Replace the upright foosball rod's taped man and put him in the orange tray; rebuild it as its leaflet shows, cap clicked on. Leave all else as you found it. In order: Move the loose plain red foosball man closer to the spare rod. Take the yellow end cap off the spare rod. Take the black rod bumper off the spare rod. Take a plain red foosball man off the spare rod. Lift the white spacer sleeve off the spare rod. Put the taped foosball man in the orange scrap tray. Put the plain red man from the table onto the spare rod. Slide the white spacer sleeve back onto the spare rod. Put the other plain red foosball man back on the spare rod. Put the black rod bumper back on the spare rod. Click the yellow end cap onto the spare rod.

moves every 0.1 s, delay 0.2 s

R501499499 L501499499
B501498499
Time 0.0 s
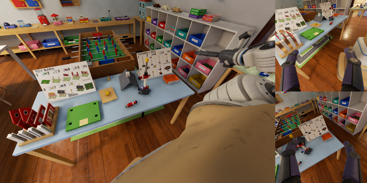C547 R592563368495546589596526491126t500426646i500574647e622557269 L361637237542538583588504454126t500575646i500426647e382570167 E457546

B503492498
L501498501 B505483496
B508474494
B510466492
B512459490
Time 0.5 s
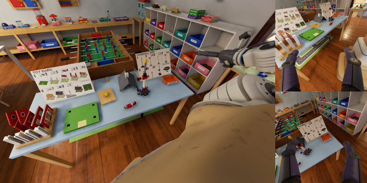C547 R593563368496546589596526491126t500426646i500574647e622557269 L362637237542538583588504454126t500575646i500426647e382570166 E457546

B515451488
B517446486
B518441485
B519435484
B520432483
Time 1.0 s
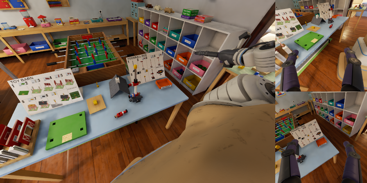C547 R593563368495546589596526491126t500426646i500574647e622557269 L361637237542538583588504454126t500575646i500426647e382570167 E457546

B520432483
B521430482
B520431483
B520434484
B519435484
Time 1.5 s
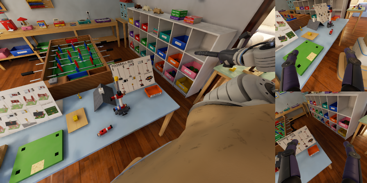C547 R592564368495546589596526491126t500426646i500574647e619557266 L361637236542538583588504454126t500575646i500426647e381570162 E457546

B518439484
B517445486
B515450488
B513457490
B511465491
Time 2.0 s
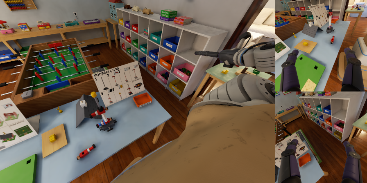C547 R592564368495546588596526491126t500426646i500574647e621557268 L361637236542538582588504454126t500575646i500426647e382569166 E457546

B508473493
B505481495
B503490498
hold
hold
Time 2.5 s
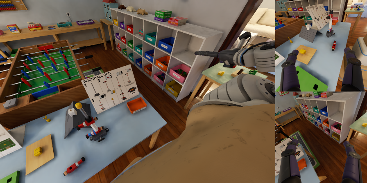C547 R592564367495546588596526491126t500426646i500574647e621557267 L361637236542538582588504454126t500575646i500426647e381570165 E457546

hold
hold
hold
hold
hold
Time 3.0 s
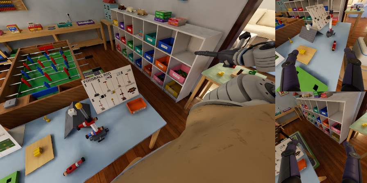C547 R592563368495546589596526491126t500426646i500574647e622557269 L361637237542538583588504454126t500575646i500426647e382570167 E457546

hold
E510502
E535505
E569511
E599515
E615518
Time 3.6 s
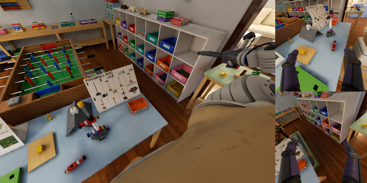C547 R602563361502546589595526484126t500426646i500574647e624557259 L362637247548538579585504447126t500575646i500426647e378569176 E462547

E614518
E593515
E559509
hold
hold
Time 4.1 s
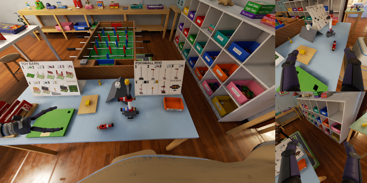C552 R656561289548546575573526437126t500426646i500574647e622555191 L391635318582538543545504411126t500575646i500426647e368568249 E493552

hold
hold
hold
hold
R496498506502499503500t500505500i500494500 L503500499500500501500t500495500i500506500
R492497516504498508500t500512500i500488500 L506502499500500503500t500488500i500512500
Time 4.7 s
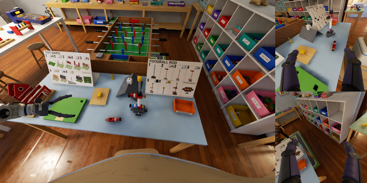C553 R659561279553546571569526432126t500426646i500574647e619555184 L397635324585538537539504408126t500575646i500426647e369567257 E497552

R485496530506496514500 L507502500500500504500t500488500i500512500
R479494540508495519500t500510499i500490499 L508503501499500504500t500490500i500511500
R474493546509494522500t500507500i500489500 L512505501499501506500t500493500i500511500
R473493545509494523500t500506500i500489500e524495532 L516507500499501508500t500495500i500511500
R470493543508494523500t500505500i500488500 L518508500499501509500t500495500i500511500
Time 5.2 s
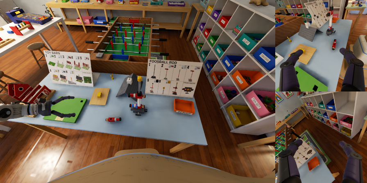C553 R651560294537549579564548440104t500439646i500560647e626550190 L400637325582543537539505408104t500561646i500440647e368566256 E497552

R467492542506494523500t500506500i500489500 L519509500499501509500t500494500i500511500
R465491540504494522500t500507500i500488500 L519509501499501510500t500493500i500511500
R462491539502494523500t500508500i500488500 L520510501498501511500t500492500i500511500
R461492535500495522500t500508500i500488500 L520510500498501511500t500492500i500512500
R458491534498496522500t500508500i500488500 L521509499498501512500t500492500i500512500
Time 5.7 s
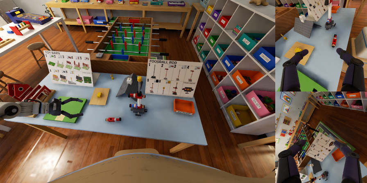C553 R633556317508550586543576452077t500449646i500543647e637545208 L410643326575557534536510407078t500551646i500457647e367563256 E497552

R456491531497496522500t500508500i500490500 L521509499498501513500t500492500i500511500
R454492529495496521500t500508500i500495500 L521509499498502513500t500492500i500505500
R451492526493496521500t500511500i500496500 L522509498497502514500t500489500i500504500
R451492524492497519500t500512500 L522508499497502514500t500488500
R449493521490498518500t500503499i500492498 L522507498497503514500t500497499i500508498
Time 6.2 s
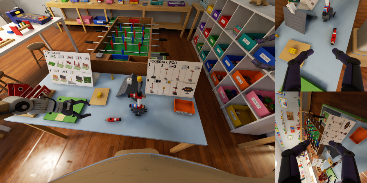C553 R609553334481554582514584448051t500461646i500529647e643539230 L421649325561574530530513406052t500539646i500471647e368562259 E497552

R449494518488499517500t500512497i500478493 L521506497497503514500t500487496i500522493e514498524
R447495515487500517500t500504499i500495499 L520505497496503515500t500494499i500507499
R446496513486500516500t500512498i500489497e483486548 L520504497496503515500t500487497i500512496
R445497510484501514500t500498502i500513504 L520503496496503515500t500503502i500488504
R444498506483503512500 L520502496496503515500
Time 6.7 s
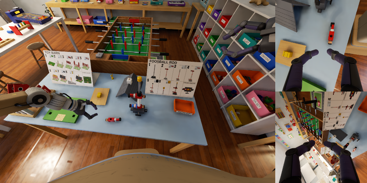C553 R582551345460560569489572431024t500475644i500515644e640534257 L431654324541589522522514403023t500524644i500485644e374561269 E497552

R444501503482504510500e471479542 L519500496495503515500i500488503
R444502501482505509500e469473535 L518499495495503515500
R445503498481508507500t500499500i500502500e465470532 L517498495495503514500
R444505496480510506500e459470531 L518496495495503514500i500499500
R445508493480511503500e454473530 L517494495495503514500
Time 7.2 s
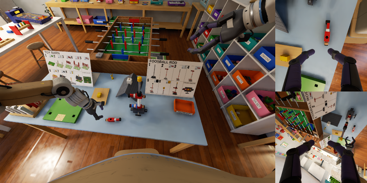C553 R552552347452571551471542414037t500473646i500527647e626523279 L441655322517598513513511401037t500527646i500474647e388561283 E497552

R445511491480513501500e448475528 L516493495495503514500
R447514488482517499500e444476523 L515493495495503513500
R447516486483520498500e438476518 L515493494495503512500
R449518484484522496500e433477512 L512493495496502509500
R453520483486524494500e430482507 L508494496497501506500e527493507
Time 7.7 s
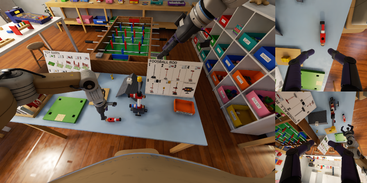C553 R521560342462586533445507417038t500473646i500527647e595505295 L450652319492600503505504400037t500527646i500474647e414558296 E497552

R464517486490520495500e442488502 L505495497498501505500e522492505
R477511490494513496500e460493498 L505495498499501505500e521493504
R490505494497506498500e480497499 L505497498499501503500
hold
hold
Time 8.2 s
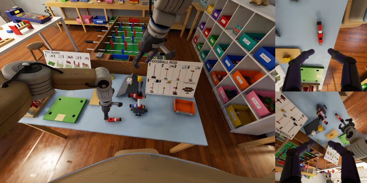C553 R505568336479594526423500436038t500473646i500527647e570499296 L453650319483598500502500400037t500527646i500474647e425555299 E497552

hold
hold
hold
R501498498 L499498498
R501497497
L500498498
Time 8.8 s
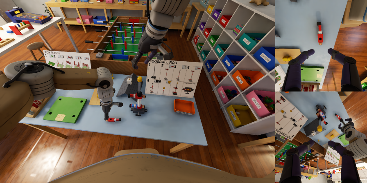C553 R505568336478594526423500436038t500473646i500527647e570499296 L453651319483598500502500400037t500527646i500474647e425555299 E497552

hold
hold
L500498499
R500501499e499508503 L500501499e500508499
R500508499e499522508 L500507499e498525497
R501517499500501500500e498535511 L500516498e497535496
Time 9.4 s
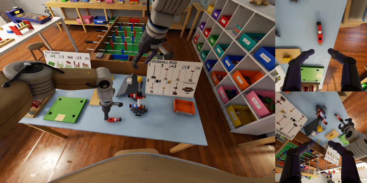C553 R505568336478594526423500436038t500473646i500527647e570499296 L453650318483598500502500400037t500527646i500474647e424556299 E497552

R501522499e498541512 L500522498e500533498
R500523499e497539510 L500523499e502526500
R500519498e497530506 L500519499e501521501
R501511498e498518501 L500511499e501514501
L500502499
